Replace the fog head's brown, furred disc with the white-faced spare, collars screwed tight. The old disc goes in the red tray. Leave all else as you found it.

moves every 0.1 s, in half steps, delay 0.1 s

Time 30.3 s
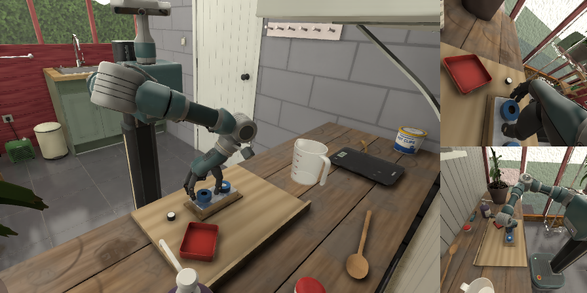C527 R496613392500600500402500482054t515512624i524582626m506581626r490540566l479539559e448537383

R499498503498610501500
R499498503498610501500
R498500501500612500500
R498500501500612500500
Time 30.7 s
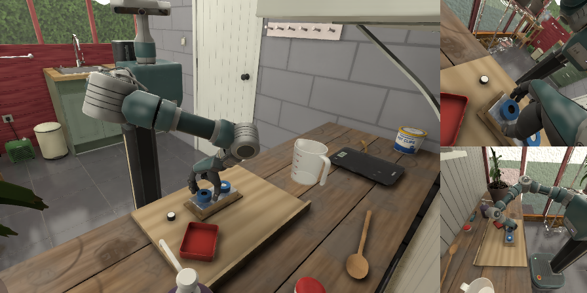C527 R496613392500600499420500560054t515512624i524582626m506581626r490540566l479539559e443541379

R499500503498610501500
R500500504497610499500
R499500503497612499500
R497500503497612499500
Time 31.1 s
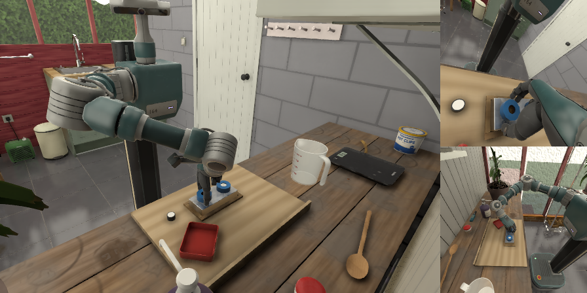C527 R496614392499600500490500600054t515512624i524582626m506581626r490540566l479539559e426542373

R497502503497612499500t500501500i500499500m500498500
R500502504497610499500t500505500i500495500m500494500
R500500504499604498500
R500498506499572498500t500505500i500495500m500494500e471446514
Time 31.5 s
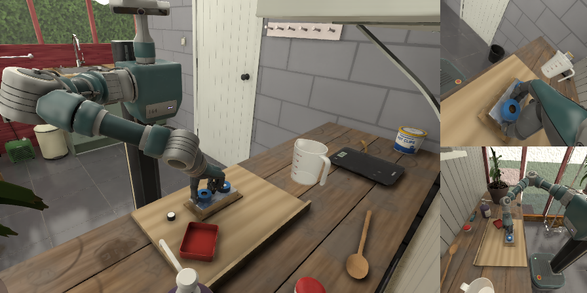C527 R496614392498600500567501574051t515513625i524580626m506579626r490540566l479539559e407537372

R500498506499532498500t500504500i500494500m500494500
Rt500504500i500494500m500494500
R499500503500498500500t500499500i500494500m500500499
R498500501500468500500t500508499i499496499m500495498
